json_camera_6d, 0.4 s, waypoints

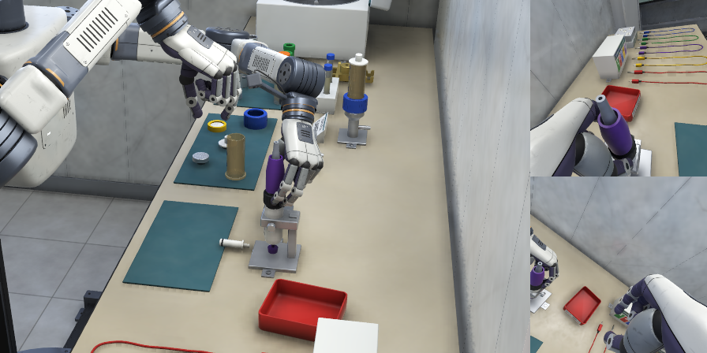R -81 -100 1285, -2 88 47, 99 9 -12, 15, tips 15 26 124, 15 68 125, 6 44 74, -10 40 66, -22 39 59. L 19 30 1541, -39 87 30, -40 -45 80, 31, tips 13 -23 124, 25 -69 125, 7 -70 125, -10 -40 58, -21 -40 53. Camera 897, 2 -88 -47
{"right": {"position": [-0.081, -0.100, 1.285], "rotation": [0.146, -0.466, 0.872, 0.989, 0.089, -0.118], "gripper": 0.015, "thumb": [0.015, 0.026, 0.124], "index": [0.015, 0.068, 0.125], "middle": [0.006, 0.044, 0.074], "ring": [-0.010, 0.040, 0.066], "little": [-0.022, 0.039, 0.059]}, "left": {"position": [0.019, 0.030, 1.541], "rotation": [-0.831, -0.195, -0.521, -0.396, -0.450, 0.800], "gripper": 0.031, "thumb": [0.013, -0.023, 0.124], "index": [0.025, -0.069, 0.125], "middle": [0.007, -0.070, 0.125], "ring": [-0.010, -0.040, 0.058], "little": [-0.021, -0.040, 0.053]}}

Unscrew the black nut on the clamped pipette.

{"right": {"position": [-0.082, -0.100, 1.285], "rotation": [0.147, -0.466, 0.873, 0.989, 0.089, -0.119], "gripper": 0.015, "thumb": [0.015, 0.026, 0.124], "index": [0.015, 0.068, 0.125], "middle": [0.006, 0.044, 0.074], "ring": [-0.010, 0.040, 0.067], "little": [-0.021, 0.039, 0.059]}, "left": {"position": [0.018, 0.030, 1.542], "rotation": [-0.423, 0.010, -0.906, -0.880, -0.244, 0.408], "gripper": 0.016, "thumb": [0.021, -0.063, 0.107], "index": [0.021, -0.047, 0.117], "middle": [0.005, -0.047, 0.116], "ring": [-0.011, -0.041, 0.057], "little": [-0.021, -0.041, 0.052]}}
